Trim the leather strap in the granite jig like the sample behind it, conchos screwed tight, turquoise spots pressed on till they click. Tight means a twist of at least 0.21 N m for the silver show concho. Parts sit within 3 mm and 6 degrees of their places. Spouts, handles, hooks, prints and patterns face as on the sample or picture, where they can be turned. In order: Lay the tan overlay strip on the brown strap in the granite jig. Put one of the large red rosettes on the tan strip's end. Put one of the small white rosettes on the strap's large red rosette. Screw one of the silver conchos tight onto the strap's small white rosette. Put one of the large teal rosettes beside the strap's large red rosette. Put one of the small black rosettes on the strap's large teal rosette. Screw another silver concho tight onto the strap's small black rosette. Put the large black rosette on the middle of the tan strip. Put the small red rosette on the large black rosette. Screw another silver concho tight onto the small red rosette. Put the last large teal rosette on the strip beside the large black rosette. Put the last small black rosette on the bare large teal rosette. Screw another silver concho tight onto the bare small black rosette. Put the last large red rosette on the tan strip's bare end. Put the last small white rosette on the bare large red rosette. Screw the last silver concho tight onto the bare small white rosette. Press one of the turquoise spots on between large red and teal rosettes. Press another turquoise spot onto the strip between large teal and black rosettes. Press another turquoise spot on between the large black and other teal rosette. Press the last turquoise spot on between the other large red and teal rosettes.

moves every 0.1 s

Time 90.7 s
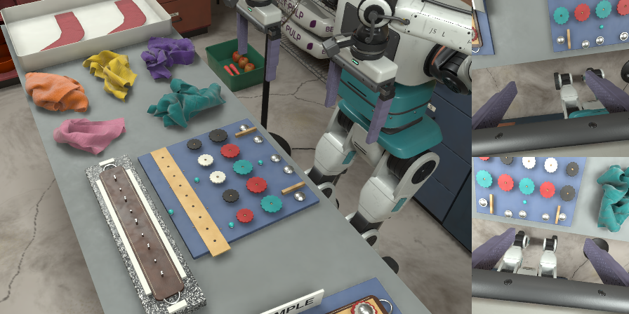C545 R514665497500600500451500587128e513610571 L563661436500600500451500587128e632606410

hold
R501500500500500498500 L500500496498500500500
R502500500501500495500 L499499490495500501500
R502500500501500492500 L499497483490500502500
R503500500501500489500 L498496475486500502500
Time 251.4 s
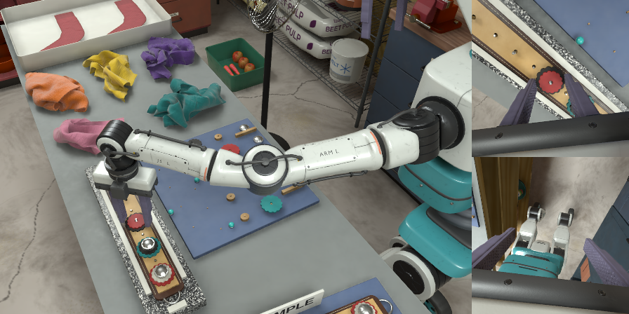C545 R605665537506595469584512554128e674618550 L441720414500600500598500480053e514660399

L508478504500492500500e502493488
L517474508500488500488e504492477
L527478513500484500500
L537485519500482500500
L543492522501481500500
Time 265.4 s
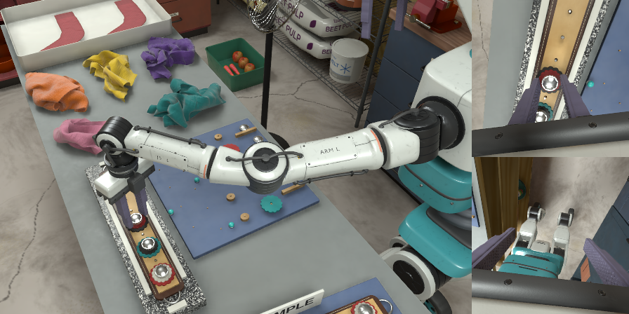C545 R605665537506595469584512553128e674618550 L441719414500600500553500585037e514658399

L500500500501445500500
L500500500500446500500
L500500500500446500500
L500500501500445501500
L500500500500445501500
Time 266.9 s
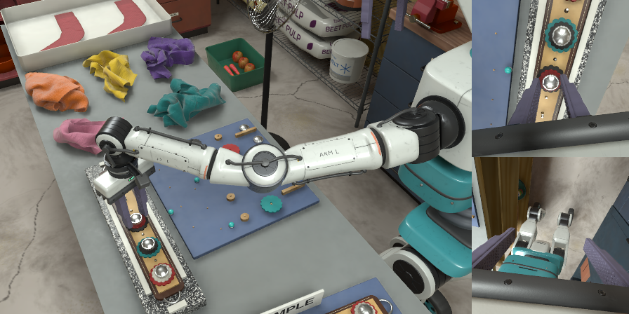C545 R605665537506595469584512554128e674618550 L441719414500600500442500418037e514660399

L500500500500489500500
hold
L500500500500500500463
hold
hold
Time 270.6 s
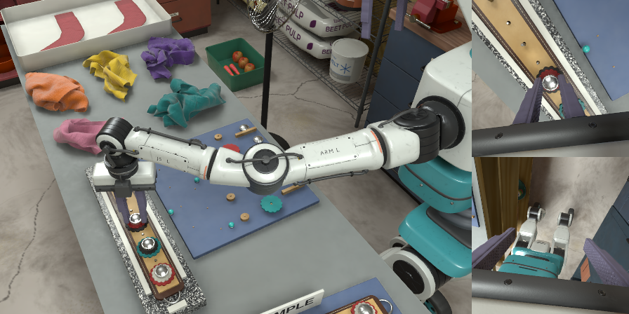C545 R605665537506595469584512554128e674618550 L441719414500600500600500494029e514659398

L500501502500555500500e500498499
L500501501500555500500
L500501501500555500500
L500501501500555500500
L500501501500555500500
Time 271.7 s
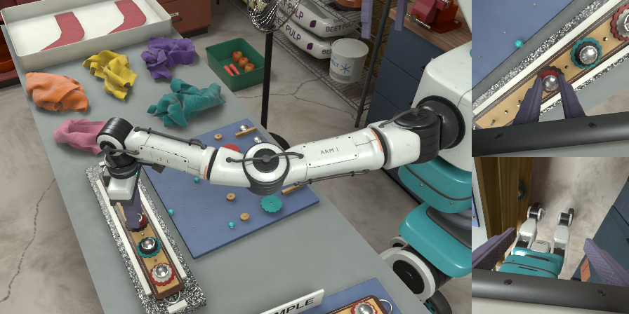C545 R605665537506595469584512554128e674618550 L441719414500600500498500400029e514658398

L500501501500500500508
hold
hold
L500500500
hold
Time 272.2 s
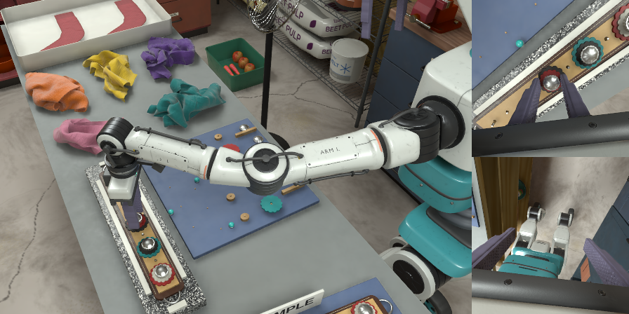C545 R605665537506595469584512553128e674618550 L441719414500600500498500400037e514658398

L500500500500487500500
L500500500500465500500
L500500500500451500500e499497500
L500500499500446500500
L500500499500445500500
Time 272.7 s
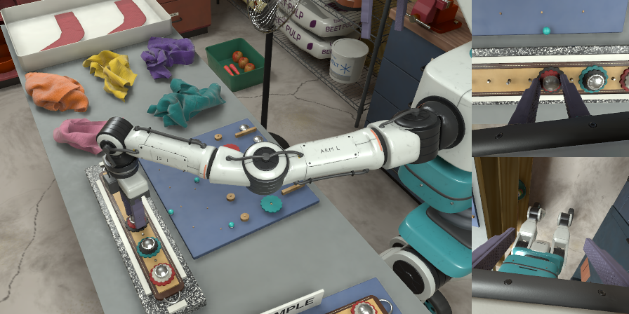C545 R605665537506595469584512553128e674618550 L441719414500600500567500426037e514658398

L500500500500445500500
L500500500500445500500
L500500500500445500500
L500500500500446500500
L500500500500446500500
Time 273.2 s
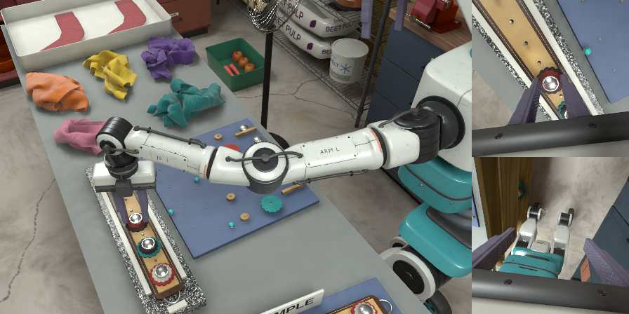C545 R605665537506595469584512554128e674618550 L441719414500600500598500519037e514658399

L501500500500445500500
L501500500500445500500
L500500500500445500500
L500500500500445500500e500497500
L500501500500446500500
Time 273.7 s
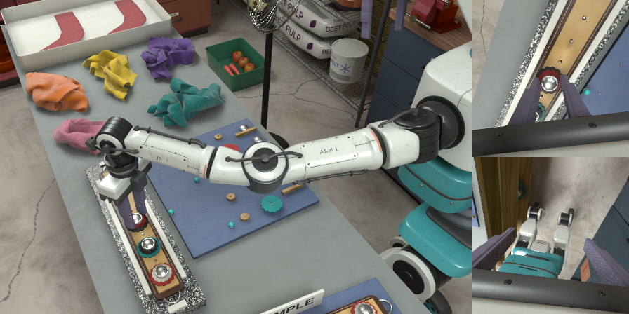C545 R605665537506595469584512554128e674618550 L441719414500600500534500594037e514659399

L500500500500446501500
L500500501501445501500
L500500500501445500500
L500500499500445500500
L500500500500445500500
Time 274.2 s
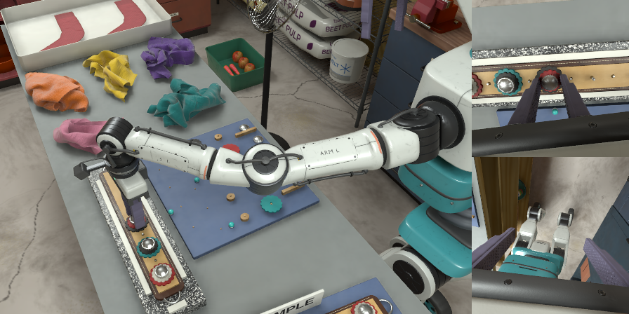C545 R605665537506595469584512554128e674618550 L441719414500600500436500577037e514659398

L500500500500446500500
L500500500500446500500
L500500501500445500500
L500500500500445500500
L500500500500445501500
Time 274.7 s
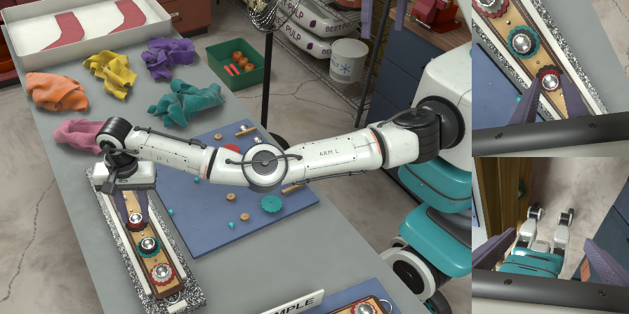C545 R605665537506595469584512554128e674618550 L441720414500600500401500485037e514660400

L500500500500445501500e501499495
L500500499501446500500
L500500500501446500500
L500500501500458500500
L500500500500479500500
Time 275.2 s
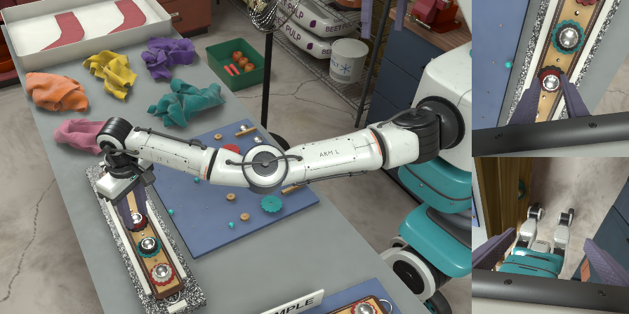C545 R605665537506595469584512553128e674618550 L441720414500600500449500414037e514660399

hold
hold
L500500500500501500463
hold
hold
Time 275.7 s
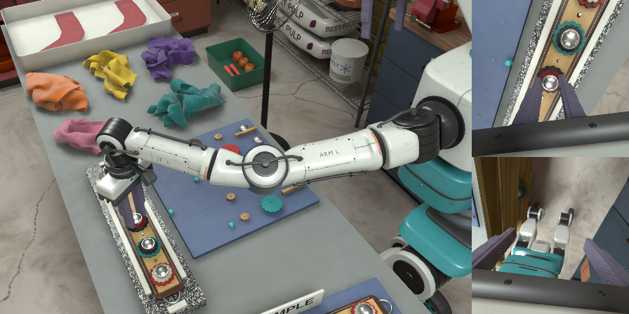C545 R605665537506595469584512554128e674618550 L441720414500600500450500413029e514660399

L500500501500500500500
hold
hold
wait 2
L500500501500523500500
L500500501500546500500
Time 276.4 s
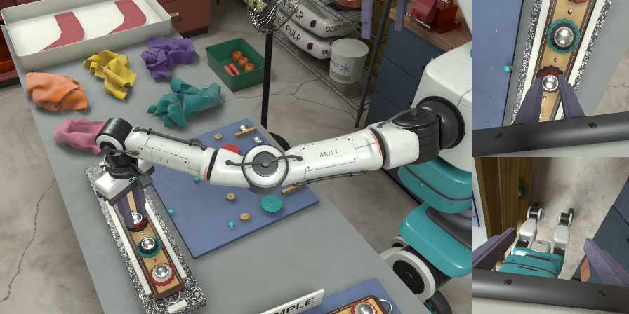C545 R605665537506595469584512554128e674618550 L441720414500600500432500427029e514660399

L500500501500554500500
L500500501500555500500
L500500501500555500500
L500500501500555500500
L500500501500555500500
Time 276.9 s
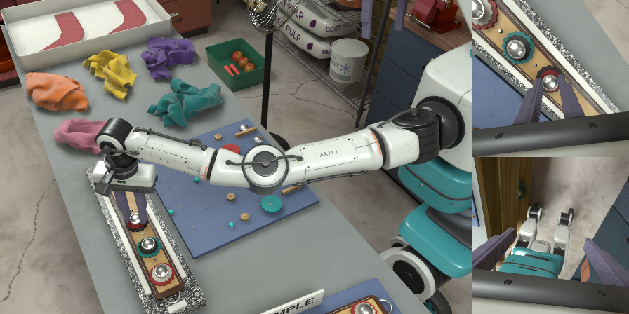C545 R605665537506595469584512554128e674618550 L441720414500600500402500521029e514660399

L500500501500555500500
L500500501500555500500e500496498
L500500501500555500500
L500500501500555500500
L500500501500554500500
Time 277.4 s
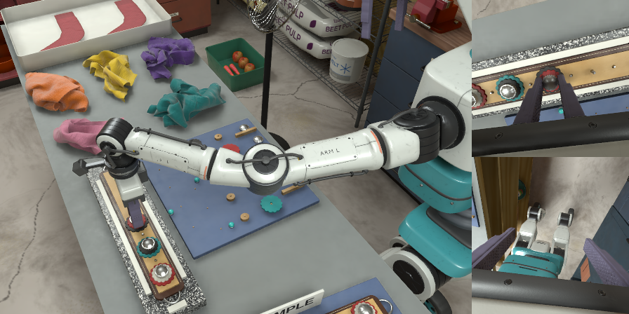C545 R605665537506595469584512554128e674618550 L441720414500600500468500595028e514659398

L500500501500554500500
L500500501500555500500
L500500501500555500500
L500501501500555500500
L500501501499555500500
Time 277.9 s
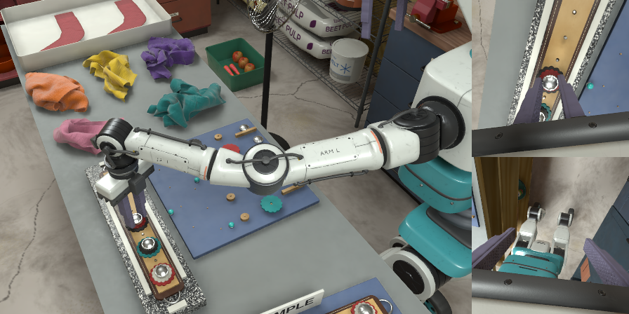C545 R605665537506595469584512554128e674618550 L441720414500600500565500576028e514659398

L500501501499555500500
L500501501500555500500
L500501502500555500500
L500501502500555500500e499496499
L500501502500554500500
